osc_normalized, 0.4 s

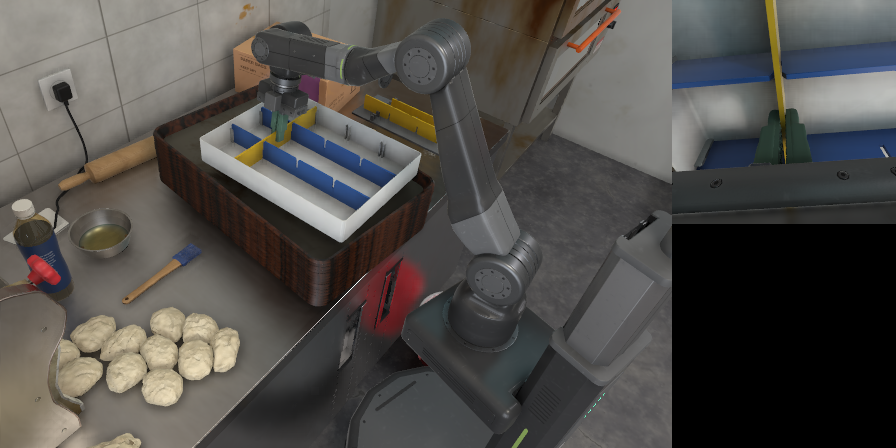R 630 158 1007, -5 16 -99, -96 -27 0, 3. Base. Camera -266 757 1766, 53 -48 -69, -61 -79 8

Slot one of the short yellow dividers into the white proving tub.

[0.001, 0.000, 0.010, 0.000, 0.000, 0.000, 0.76, 0.000, 0.000, 0.000]
